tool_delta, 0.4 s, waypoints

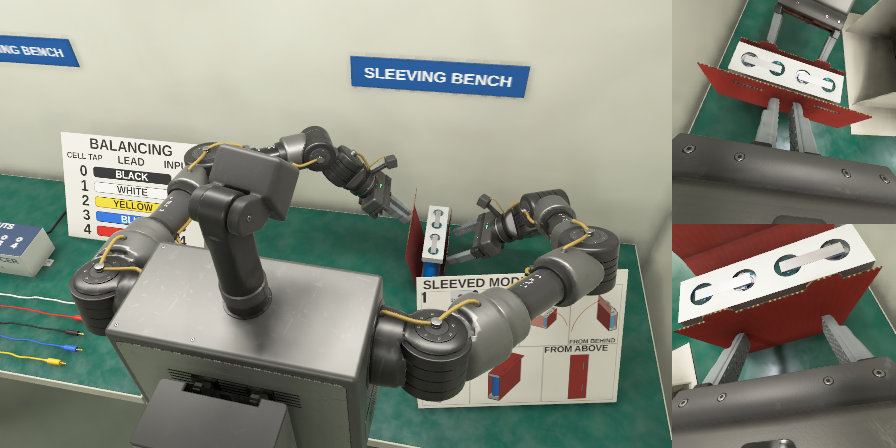R 236 1084 968, -74 64 23, 29 0 96, 87. L 111 998 995, 70 71 -10, -13 -1 -99, 14. Base. Camera 1185, -4 71 70, 100 6 0

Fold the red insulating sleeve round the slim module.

R499500500500500500500 L544504550501519500500 B500500500
